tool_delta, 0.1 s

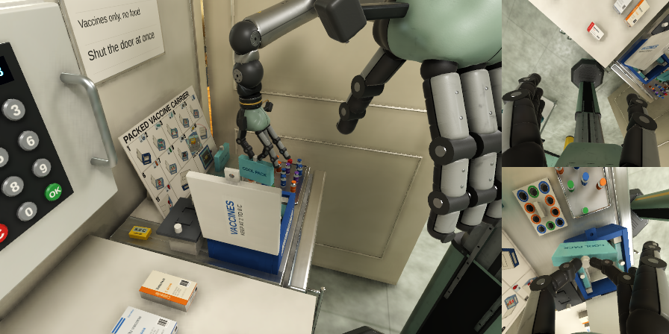R 16 457 727, 9 99 -6, 85 -11 -51, 10, tips 0 -14 144, 23 89 140, 0 14 146, -23 78 145. L 128 139 219, 0 100 0, -31 0 95, 126, tips 0 76 145, 23 -74 147, 0 -74 147, -23 -74 147. Base. Camera 665, 0 57 82, 100 -1 0

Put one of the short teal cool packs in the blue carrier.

R473531504498502476490t500513495i500500500m500480491r500500499 L501500500500500500500 B500500500
